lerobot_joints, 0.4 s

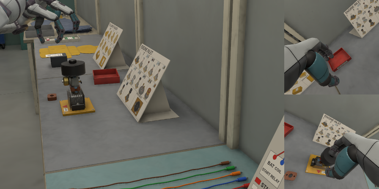R joints 130 42 -72 128 -108 101 -100, 608 -65 334, 0 0 -100, 100 0 0, 50, tips 21 23 153, 34 93 155, 9 94 154. L joints 93 74 -33 127 74 -94 44, 607 360 314, 0 0 -100, -100 0 0, 70, tips 21 -13 153, 34 -103 155, 9 -103 154. Torso joints 384. Base. Camera 1023 -1824 628, 0 95 -31, 100 -1 -3
{"right_j1.pos": 129.6, "right_j2.pos": 42.4, "right_j3.pos": -71.8, "right_j4.pos": 127.9, "right_j5.pos": -107.6, "right_j6.pos": 101.0, "right_j7.pos": -99.6, "right_grip.pos": 42, "right_thumb_x.pos": 21.4, "right_thumb_y.pos": 23.0, "right_thumb_z.pos": 153.0, "right_index_x.pos": 33.8, "right_index_y.pos": 93.3, "right_index_z.pos": 154.9, "right_middle_x.pos": 8.7, "right_middle_y.pos": 93.7, "right_middle_z.pos": 154.3, "left_j1.pos": 92.6, "left_j2.pos": 73.7, "left_j3.pos": -32.6, "left_j4.pos": 127.1, "left_j5.pos": 73.9, "left_j6.pos": -93.5, "left_j7.pos": 44.4, "left_grip.pos": 59, "left_thumb_x.pos": 21.4, "left_thumb_y.pos": -12.6, "left_thumb_z.pos": 153.4, "left_index_x.pos": 33.6, "left_index_y.pos": -102.9, "left_index_z.pos": 154.7, "left_middle_x.pos": 8.8, "left_middle_y.pos": -103.0, "left_middle_z.pos": 154.2, "t1.pos": 383.9, "forward.pos": 0.0, "left.pos": 0.0, "turn_left.pos": 0.0}

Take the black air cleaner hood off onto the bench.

{"right_j1.pos": 129.6, "right_j2.pos": 42.4, "right_j3.pos": -71.8, "right_j4.pos": 127.9, "right_j5.pos": -107.7, "right_j6.pos": 101.0, "right_j7.pos": -99.6, "right_grip.pos": 42, "right_thumb_x.pos": 21.1, "right_thumb_y.pos": 22.5, "right_thumb_z.pos": 152.9, "right_index_x.pos": 33.8, "right_index_y.pos": 93.4, "right_index_z.pos": 154.9, "right_middle_x.pos": 8.7, "right_middle_y.pos": 93.8, "right_middle_z.pos": 154.3, "left_j1.pos": 92.6, "left_j2.pos": 73.7, "left_j3.pos": -32.6, "left_j4.pos": 127.0, "left_j5.pos": 73.9, "left_j6.pos": -93.5, "left_j7.pos": 44.3, "left_grip.pos": 59, "left_thumb_x.pos": 21.5, "left_thumb_y.pos": -12.1, "left_thumb_z.pos": 153.4, "left_index_x.pos": 33.6, "left_index_y.pos": -103.0, "left_index_z.pos": 154.8, "left_middle_x.pos": 8.8, "left_middle_y.pos": -102.9, "left_middle_z.pos": 154.3, "t1.pos": 383.9, "forward.pos": 30.0, "left.pos": -61.1, "turn_left.pos": 5.2}
